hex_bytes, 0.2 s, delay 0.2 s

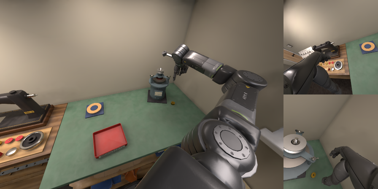R 262 375 645, 0 100 0, 61 0 79, 77, tips 15 1 125, 23 93 126, 6 93 126, -10 41 66, -22 39 60. L -478 231 197, 0 100 0, 69 0 -72, 96, tips 15 12 123, 21 -106 124, 4 -106 125, -13 -107 122, -28 -104 102. Base. Head -44 40. Camera 650, 0 65 76, 100 -1 0

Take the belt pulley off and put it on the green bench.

9E17DC73E7FF7F788933D8008008008008008008008008008008008008008008008007FB802800800800000800800800800800800800800800800800800800800800800800800800800
